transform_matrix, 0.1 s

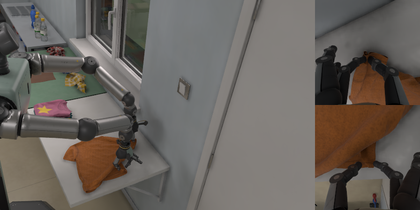R 605 -7 798, -1 -1 -100, 91 41 -1, 27, tips 0 -23 145, 23 103 129, 0 22 146, -23 102 129. L 682 216 810, 16 6 -98, -4 -100 -7, 0, tips 0 9 145, 23 -79 145, 0 -9 146, -23 -77 145. Base. Camera 467 -1229 2049, 19 81 -55, 98 -14 12
right matrix: -0.406 0.914 -0.008 0.605 0.914 0.406 -0.006 -0.007 -0.002 -0.009 -1.000 0.798; gripper: 0.027; thumb: 0.000 -0.023 0.145; index: 0.023 0.103 0.129; middle: 0.000 0.022 0.146; ring: -0.023 0.102 0.129
left matrix: 0.986 -0.037 0.163 0.682 -0.048 -0.997 0.065 0.216 0.160 -0.071 -0.984 0.810; gripper: 0.000; thumb: 0.000 0.009 0.145; index: 0.023 -0.079 0.145; middle: 0.000 -0.009 0.146; ring: -0.023 -0.077 0.145
base: 0.000 0.000 0.000

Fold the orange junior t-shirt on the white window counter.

right matrix: -0.406 0.914 -0.008 0.605 0.914 0.406 -0.006 -0.008 -0.003 -0.009 -1.000 0.789; ring: -0.023 0.102 0.130
left matrix: 0.986 -0.037 0.164 0.682 -0.049 -0.997 0.065 0.216 0.161 -0.072 -0.984 0.809; thumb: 0.000 -0.017 0.129; middle: 0.000 0.029 0.121
base: 0.000 0.000 -0.001
